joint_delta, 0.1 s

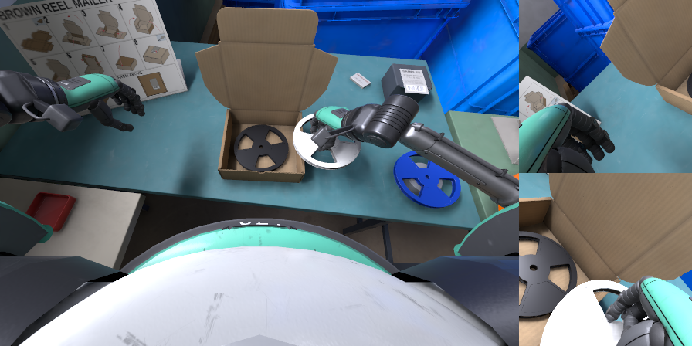R joints 13 59 -36 136 29 -68 42, 374 -155 120, -1 2 -100, 96 30 0, 15, tips 16 27 123, 15 69 124, 7 45 63, -10 43 56, -22 42 51. L joints 27 111 -44 140 56 -23 44, 373 284 213, 12 -6 -99, -93 34 -14, 26, tips 15 -26 125, 21 -68 126, 4 -67 125, -13 -67 122, -27 -70 109. Torso joints 328. Base. Head 0 63. Camera 82 0 562, 41 0 -91, 0 -100 0

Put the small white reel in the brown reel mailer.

R577383427456481456429485t503535485i507464484m500499501r500499500l500500500 L500500499500500501500501t500499500i500500500m500500501r500500500l500500500 B500500500
